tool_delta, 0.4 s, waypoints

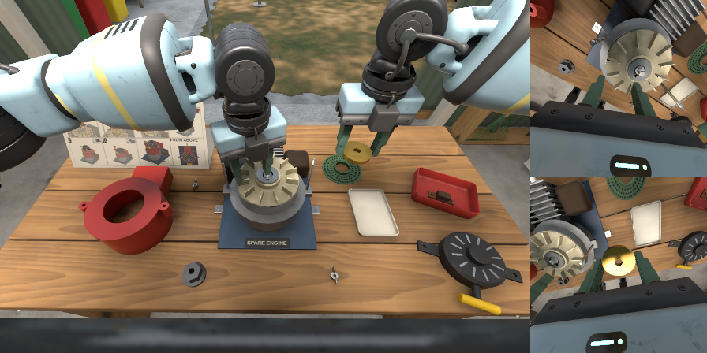R 176 310 310, 1 100 -1, 100 -1 -1, 55. L -25 342 279, 1 100 0, 93 -1 38, 48. Base. Head 0 52. Camera 545, 0 79 62, 100 0 0

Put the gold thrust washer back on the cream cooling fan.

R501366505500500500484 L449386556501500461500 B500500500
